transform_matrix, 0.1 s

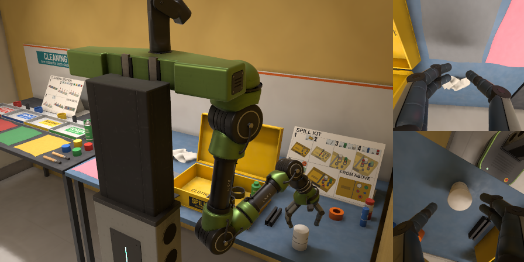R 349 -383 933, 0 0 -100, -53 85 0, 79, tips 0 -49 145, 12 48 146, -12 47 146. L 480 444 1042, 18 0 -98, 0 100 0, 26, tips 0 22 146, 12 -21 147, -12 -21 147. Base. Camera -759 -637 1736, 78 51 -38, 54 -84 -1
right matrix: -0.847 -0.532 -0.001 0.349 -0.532 0.847 -0.004 -0.383 0.003 -0.003 -1.000 0.933; gripper: 0.079; thumb: 0.000 -0.049 0.145; index: 0.012 0.048 0.146; middle: -0.012 0.047 0.146
left matrix: -0.984 -0.003 0.177 0.480 -0.003 1.000 0.002 0.444 -0.177 0.001 -0.984 1.042; gripper: 0.026; thumb: 0.000 0.022 0.146; index: 0.012 -0.021 0.147; middle: -0.012 -0.021 0.147
base: 0.000 0.000 0.000

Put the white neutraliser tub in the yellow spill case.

right matrix: -0.846 -0.533 0.000 0.351 -0.533 0.846 -0.004 -0.381 0.002 -0.003 -1.000 0.910; gripper: 0.080
left matrix: -0.984 -0.003 0.177 0.480 -0.003 1.000 0.003 0.444 -0.177 0.002 -0.984 1.042; gripper: 0.027
